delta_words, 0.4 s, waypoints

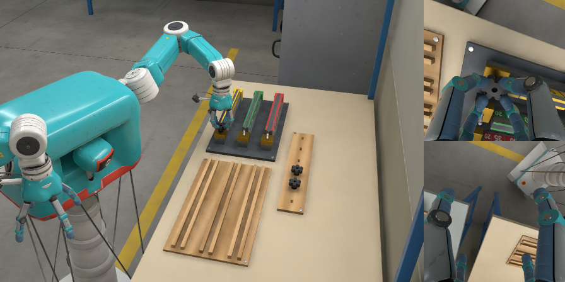R -354 726 769, 0 100 0, 64 0 77, 126, tips 0 -73 123, 72 0 123, 0 72 123, -72 0 123. L 29 923 1464, 0 100 0, -76 0 66, 28, tips 0 19 121, 20 0 122, 0 -22 122, -20 0 123. Base. Camera 1871, 0 56 83, 100 0 0

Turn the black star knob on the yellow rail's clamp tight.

R right 0 L down 1 cw 10 close 15t500477486i466500474m500534477r534500474 B500500500
